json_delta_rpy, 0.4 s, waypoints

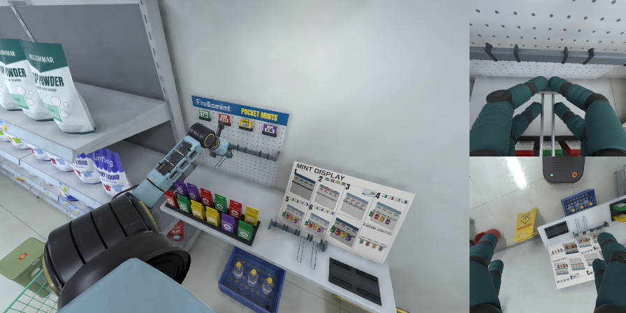R 375 -169 592, 0 0 -100, 0 100 0, 112, tips 19 -66 131, 19 66 131, -19 66 131, -19 -66 131. L 516 519 279, 63 18 -76, 34 -94 6, 0, tips 19 8 131, 19 -8 132, -19 -15 132, -19 15 132. Base. Head 45 40. Camera 113 62 762, 54 54 -64, 71 -71 0

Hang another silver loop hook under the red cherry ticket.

{"right": {"position": {"x": 0.1, "y": 0.1, "z": 0.0}, "thumb": {"thumb_x": 0.0, "thumb_y": 0.1, "thumb_z": 0.0}, "index": {"index_x": 0.0, "index_y": -0.1, "index_z": 0.0}, "middle": {"middle_x": 0.0, "middle_y": -0.1, "middle_z": 0.0}, "ring": {"ring_x": 0.0, "ring_y": 0.1, "ring_z": 0.0}}, "left": {"position": {"x": 25.7, "y": 78.7, "z": 33.1}, "rotation": {"roll": 2.8, "pitch": 2.0, "yaw": 0.3}, "thumb": {"thumb_x": -0.1, "thumb_y": 0.5, "thumb_z": -0.4}, "index": {"index_x": 0.0, "index_y": -0.4, "index_z": -0.6}, "middle": {"middle_x": 0.0, "middle_y": 9.7, "middle_z": -3.2}, "ring": {"ring_x": 0.0, "ring_y": -9.8, "ring_z": -3.3}}, "head": {"pan": -0.1, "tilt": 0.0}}
